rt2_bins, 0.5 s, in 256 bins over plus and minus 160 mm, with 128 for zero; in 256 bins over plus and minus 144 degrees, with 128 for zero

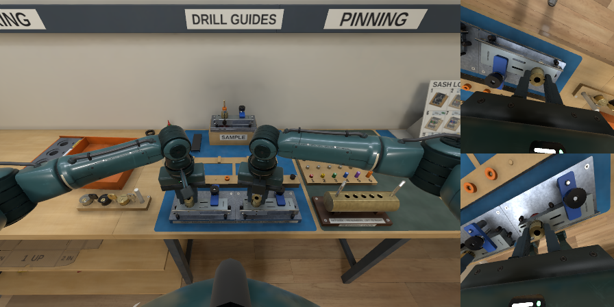R 446 -77 79, 0 0 -100, -20 -98 0, 28. L 445 122 78, 0 0 -100, -14 99 -1, 28. Base. Head 0 41. Camera 113 0 547, 75 0 -66, 0 -100 0

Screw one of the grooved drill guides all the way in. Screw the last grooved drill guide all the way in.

0 128 129 128 128 128 71 213 128 127 128 129 128 73 213 128 128 128 128 128
